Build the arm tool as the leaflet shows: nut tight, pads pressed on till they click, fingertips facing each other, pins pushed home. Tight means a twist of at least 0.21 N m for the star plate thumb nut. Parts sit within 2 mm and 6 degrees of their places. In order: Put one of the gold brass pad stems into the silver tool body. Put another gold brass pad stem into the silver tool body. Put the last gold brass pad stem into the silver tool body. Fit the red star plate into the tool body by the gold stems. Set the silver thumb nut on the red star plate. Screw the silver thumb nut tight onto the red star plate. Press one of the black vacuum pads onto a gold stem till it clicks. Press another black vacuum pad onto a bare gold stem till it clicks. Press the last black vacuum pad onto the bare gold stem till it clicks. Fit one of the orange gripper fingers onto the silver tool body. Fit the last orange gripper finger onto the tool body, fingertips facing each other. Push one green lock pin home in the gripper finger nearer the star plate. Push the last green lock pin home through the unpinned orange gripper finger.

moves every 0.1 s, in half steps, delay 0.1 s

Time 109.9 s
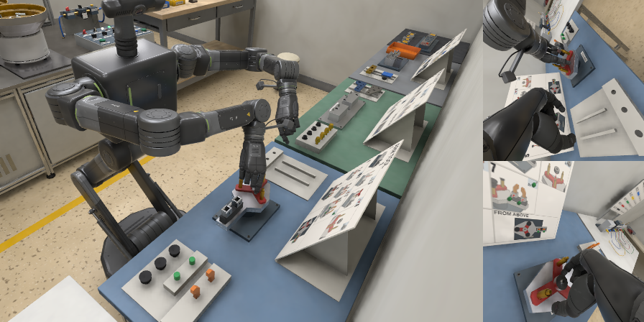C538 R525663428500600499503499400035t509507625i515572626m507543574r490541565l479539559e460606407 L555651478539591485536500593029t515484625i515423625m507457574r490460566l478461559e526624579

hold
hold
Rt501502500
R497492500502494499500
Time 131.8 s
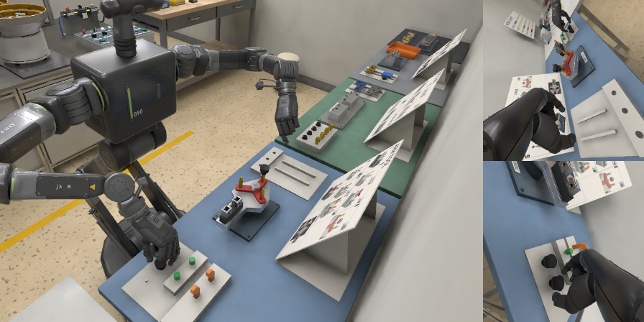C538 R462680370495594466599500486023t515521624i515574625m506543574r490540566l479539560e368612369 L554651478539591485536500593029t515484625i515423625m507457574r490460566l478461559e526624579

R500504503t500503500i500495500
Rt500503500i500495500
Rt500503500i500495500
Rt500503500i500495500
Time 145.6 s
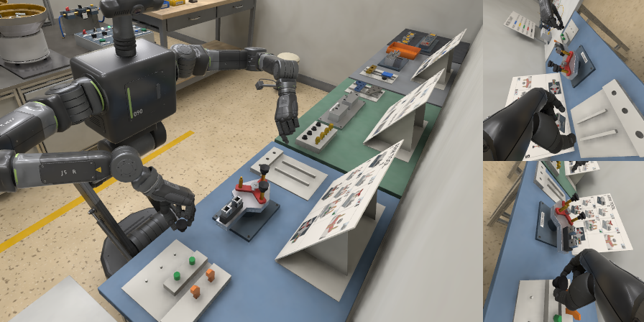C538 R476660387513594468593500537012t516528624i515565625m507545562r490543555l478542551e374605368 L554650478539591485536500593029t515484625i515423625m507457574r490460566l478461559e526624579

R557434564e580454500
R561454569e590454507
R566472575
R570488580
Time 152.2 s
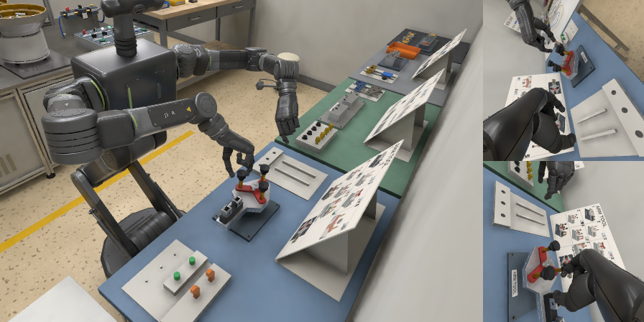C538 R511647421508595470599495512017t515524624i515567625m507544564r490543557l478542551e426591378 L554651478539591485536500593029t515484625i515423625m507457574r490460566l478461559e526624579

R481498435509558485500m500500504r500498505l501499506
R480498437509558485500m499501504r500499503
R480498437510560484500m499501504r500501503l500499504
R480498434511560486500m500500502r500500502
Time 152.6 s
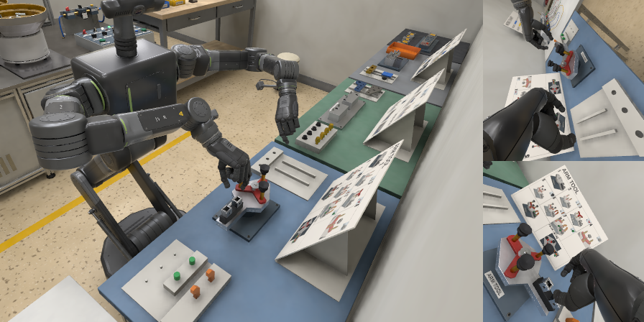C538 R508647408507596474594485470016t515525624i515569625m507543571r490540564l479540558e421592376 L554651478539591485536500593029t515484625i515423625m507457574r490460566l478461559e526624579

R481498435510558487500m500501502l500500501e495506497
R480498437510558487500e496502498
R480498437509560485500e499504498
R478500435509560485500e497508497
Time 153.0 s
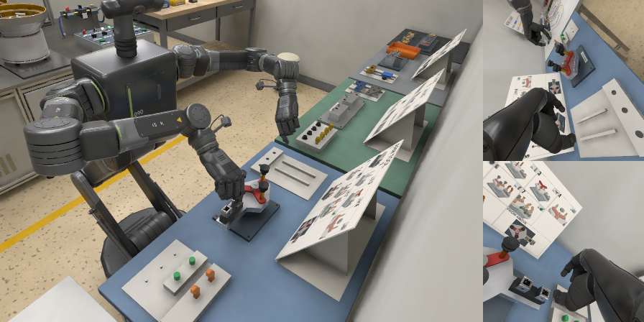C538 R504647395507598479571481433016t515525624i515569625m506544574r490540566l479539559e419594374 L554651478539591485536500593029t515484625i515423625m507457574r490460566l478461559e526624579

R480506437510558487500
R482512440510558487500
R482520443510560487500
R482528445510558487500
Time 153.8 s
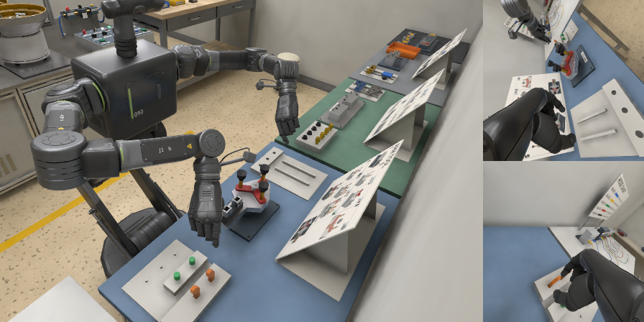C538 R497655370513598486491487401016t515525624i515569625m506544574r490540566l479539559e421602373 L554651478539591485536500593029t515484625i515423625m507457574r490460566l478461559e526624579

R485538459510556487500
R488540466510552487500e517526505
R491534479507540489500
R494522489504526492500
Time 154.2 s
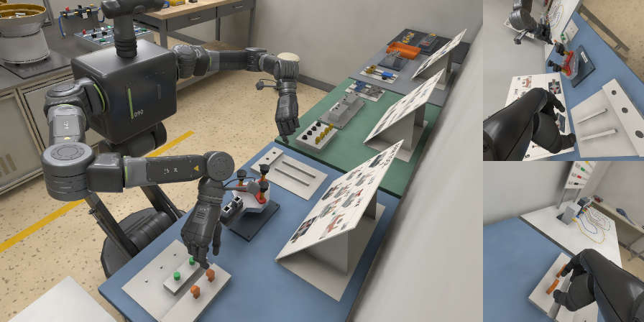C538 R495664361517598487451497413016t515525624i515569625m506544574r490540566l479539559e423609373 L554651478539591485536500593029t515484625i515423625m507457574r490460566l478461559e526624579

R496510498502512496500
R497502500
hold
hold
R499506498
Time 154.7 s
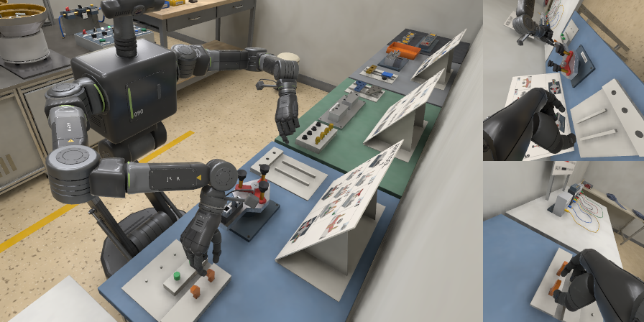C538 R494667360518597487441500419016t515525624i515569625m506544574r490540566l479539559e424611373 L554651478539591485536500593029t515484625i515423625m507457574r490460566l478461559e526624579

R499516498
R497528500
R498536501500502500500
R500540503
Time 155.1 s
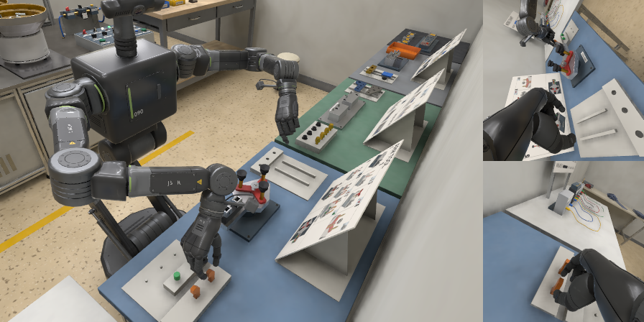C538 R495672359518597487441500419016t515525624i515569625m506544574r490540566l479539559e424613373 L554651478539591485536500593029t515484625i515423625m507457574r490460566l478461559e526624579

R500534503t500503500i500498500
R500522503t500505500i500496500
R500512503
Rt500504500i500496500
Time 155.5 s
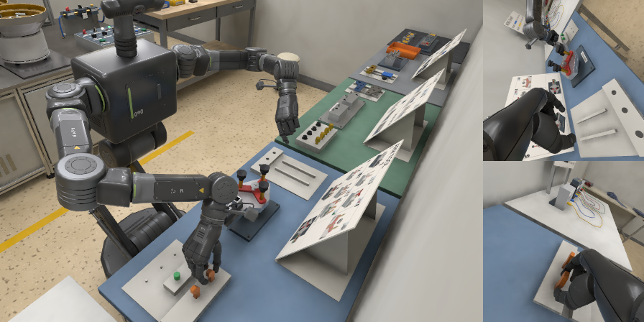C538 R495678360518597487441500420012t515529624i515567625m506544574r490540566l479539559e425617374 L554651478539591485536500593029t515484625i515423625m507457574r490460566l478461559e526624579

Rt500504500i500496500
Rt500504500i500496500
Rt500504500i500496500
Rt500504500i500496500
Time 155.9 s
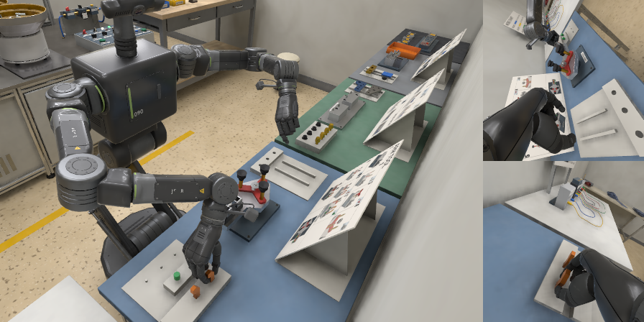C538 R495679360518597487441500420005t515533624i515562625m506544574r490540566l479539559e426617374 L554651478539591485536500593029t515484625i515423625m507457574r490460566l478461559e526624579

Rt500501500i500499500
Rt501505499i501496499m500500499
Rt501509497i501493498m500500497r500500497l500500498
Rt501512496i501490497l501500497
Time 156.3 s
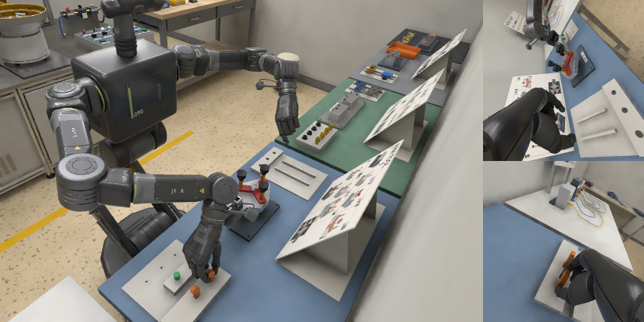C538 R495679360518597487441500420004t515533625i516560625m506544574r490540566l479539559e426617374 L554651478539591485536500593029t515484625i515423625m507457574r490460566l478461559e526624579

Ri501491497m500500497r500500497
Rt501513496i502490497m500500497r500500497l501501497
R497498500m500500497r500500497
R497496500i501491497m500500497r500500497l500500498
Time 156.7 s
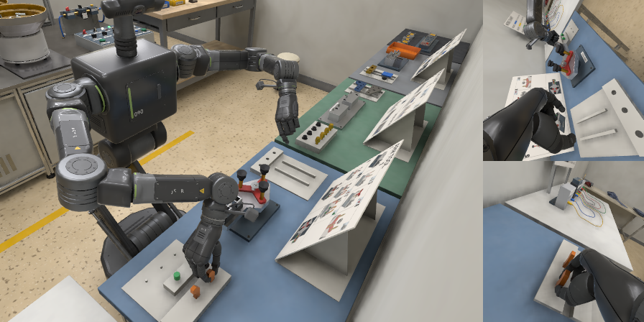C538 R495679360518597487441500420002t515534624i516558625m506544570r490540561l479540555e426617374 L554651478539591485536500593029t515484625i515423625m507457574r490460566l478461559e526624579

R497490500m500500497r500500497l500500498
R497482500
R497470500500496500500m500500497r500501498l500501498
R498460501500490500500e492474496
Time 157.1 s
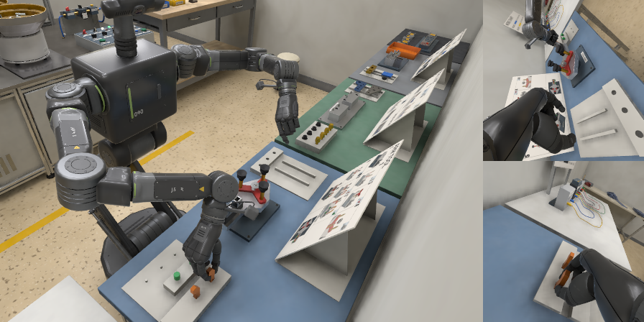C538 R495676360518597487441500419002t515534624i516558625m506544567r491540558l479540553e426617374 L554651478539591485536500593029t515484625i515423625m507457574r490460566l478461559e526624579

R497456503500476500500m500500497r499501499l500501498e480468491
R498458507500460500500
R498460507500446500500m500501498r500501499l500501499
R501460507500436500500
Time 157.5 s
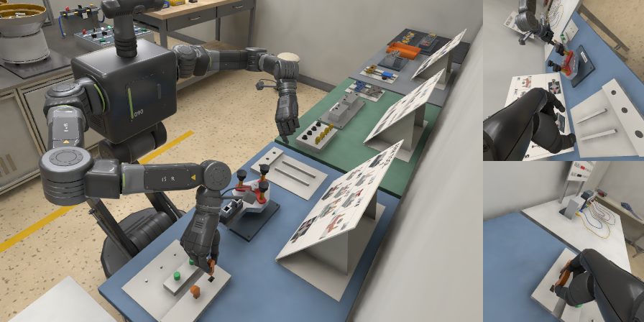C538 R495668361520597491459500409002t515534624i516558625m506545564r490541557l478541551e421611372 L554651478539591485536500593029t515484625i515423625m507457574r490460566l478461559e526624579

R499462508500432500500
R500462510500432497500t502513496r499501499e436480485
R500462510500432497500e436482487
R500462510500430500500e437490489
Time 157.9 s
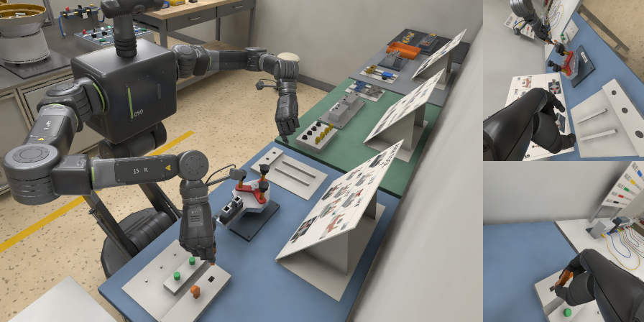C538 R496660363523597501507500400003t515534624i516558625m506546563r490542556l478542551e408607368 L554651478539591485536500593029t515484625i515423625m507457574r490460566l478461559e526624579

R502464512500432500500e445492493
R503466516500432500500
R505468522502432499500
R504476527502432499500
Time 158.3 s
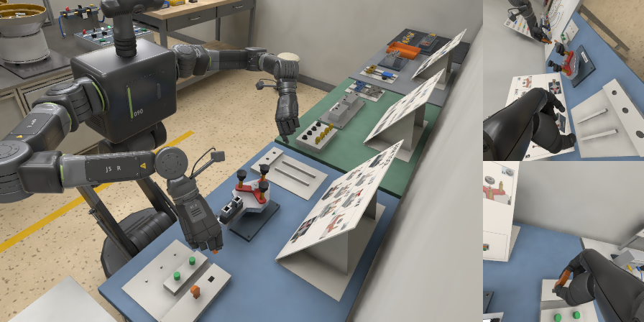C538 R497653367518598512554500416003t515534624i516559625m506546563r490542556l478542551e397605367 L554651478539591485536500593029t515484625i515423625m507457574r490460566l478461559e526623579

R507478531500432497500
R506478533499432498500
R506478533500432500500
R508478535500430500500
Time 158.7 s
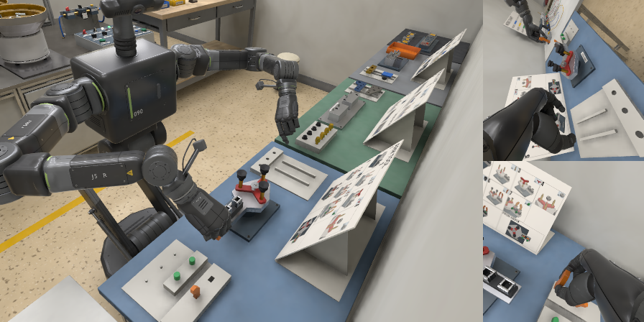C538 R498649374511597519587500451003t515534624i516559625m506546563r490542556l478542551e393606366 L554651478539591485536500593029t515484625i515423625m507457574r490460566l478461559e526624579

R508480535500430500500e524502501
R509482537500432500500e532504502
R510488538500432500500e544510503
R510496541500432500500e551516505
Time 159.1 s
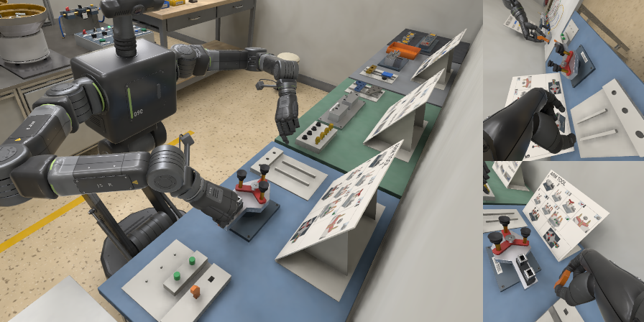C538 R500645381500597523600500498003t515534624i516559625m506546563r490542556l478542551e397607366 L554651478539591485536500593029t515484625i515423625m507457574r490460566l478461559e526624579

R510498544500430497500e560514508
R508498545500430497500
R508500545500430500500
R510500544500434500500
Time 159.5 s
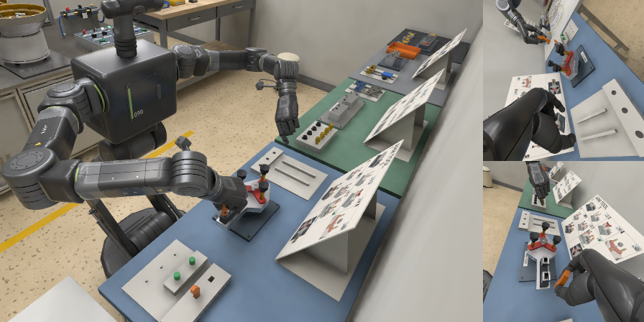C538 R502645390490597520588500547003t515534624i516559625m506546563r490542556l478542551e409610368 L554651478539591485536500593029t515484625i515423625m507457574r490460566l478461559e526624579

R509506539500442500500
R505512532500450500500
R502514522500466500500
R499512511500484500500
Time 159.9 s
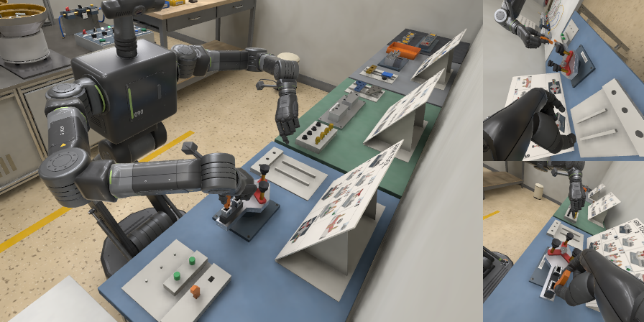C538 R504648397482597515562500578003t515534624i516559625m506546563r490542556l478542551e422613373 L554651478539591485536500593029t515484625i515423625m507457574r490460566l478461559e526624579

R497506503500494500500
R497502500
hold
hold
R497500500496502501500e503490500
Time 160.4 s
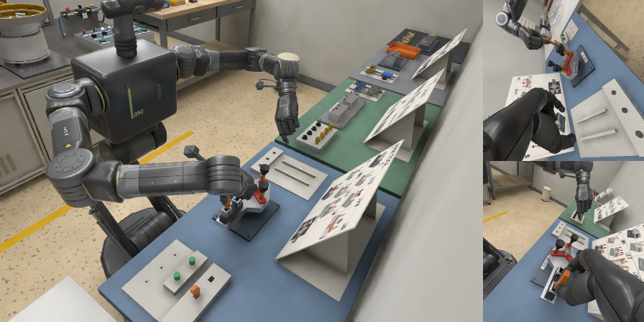C538 R504649398482597514559500581003t515534624i516559625m506546563r490542556l478542551e425614374 L554651478539591485536500593029t515484625i515423625m507457574r490460566l478461559e526624579

R496502501493502503500e501486502
R497502503
R498504501498500501500
R497504500
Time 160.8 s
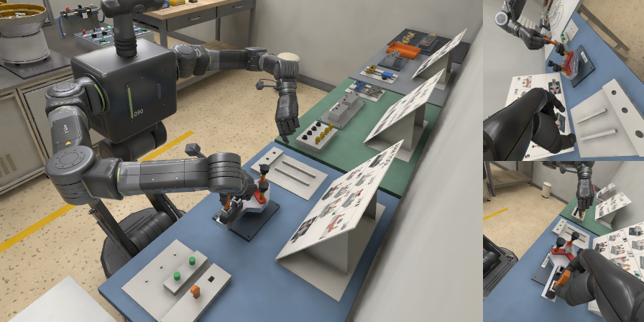C538 R504650398480597511559503580003t515534624i516559625m506546563r490542556l478542551e425612374 L554651478539591485536500593029t515484625i515423625m507457574r490460566l478461559e525623579

R497504500
R497504500
R497506500
hold
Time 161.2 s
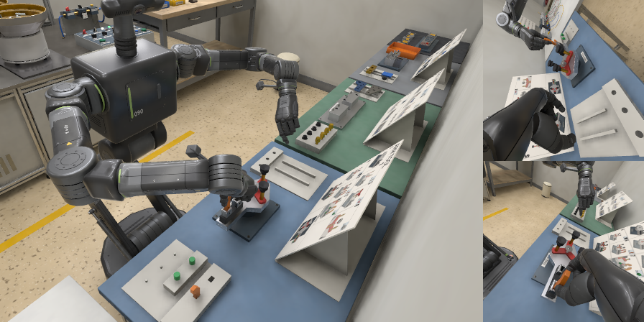C538 R504651398480597511559504580003t515534624i516558625m506546563r490542556l478542551e425613374 L554651478539591485536500593029t515484625i515423625m507457574r490460566l478461559e526624579

hold
hold
R497502500
R497508500
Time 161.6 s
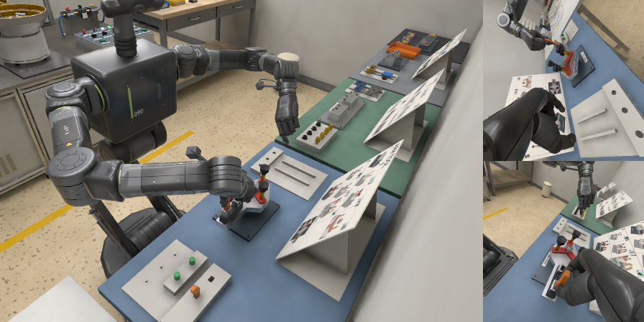C538 R504652398480597511559503580003t515534624i516558625m506546563r490542556l478542551e425613374 L554651478539591485536500593029t515484625i515423625m507457574r490460566l478461559e526624579

R497514500
R497518500
R497516500
R497510500
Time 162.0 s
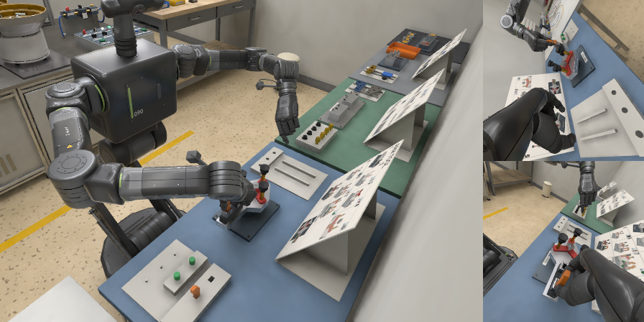C538 R504655398480597511559503580003t515534624i516559625m506546563r490542556l478542551e425615374 L554651478539591485536500593029t515484625i515423625m507457574r490460566l478461559e526624579

hold
hold
Rt501507498i501496499
R498500501t500499500i500499500
Ri500501500
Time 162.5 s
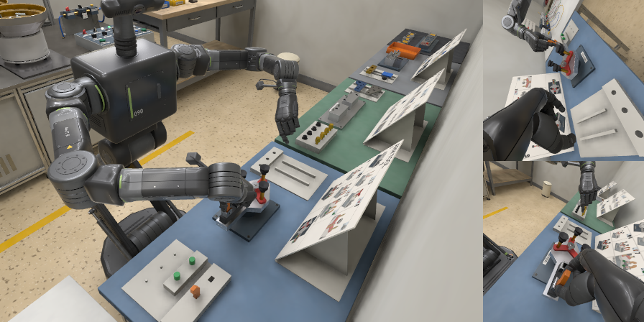C538 R504656398480597511559503580003t515534624i516559625m506546563r490542556l478542551e425615374 L554651478539591485536500593029t515484625i515423625m507457574r490460566l478461559e526624579

Rt500499500i500501500
R498496501t500498500i500502500
R498490501t500497500i499503500
R500478503t500494500i499506500m500498503r500500503l500499503
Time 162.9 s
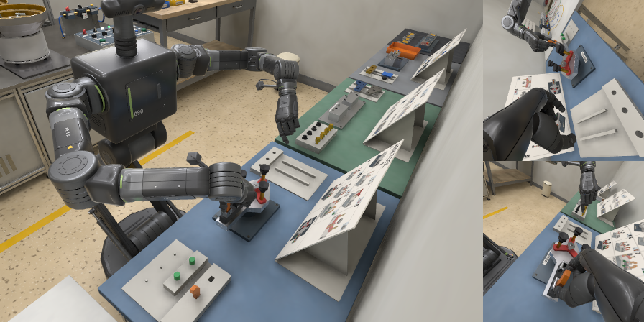C538 R504656398480597511559504580007t515531625i516561625m506546563r490542556l478542551e425616374 L554651478539591485536500593029t515484625i515423625m507457574r490460566l478461559e526624579

R498466501t500498500i499502500m500499503r500499504
R496456495500506500500t500499500i500502500m500500505r501497504l501498506
R493452485499514498500i500501500m500500504r500499505l500499503
R484462464496526498500r500499504l500500503e462474485
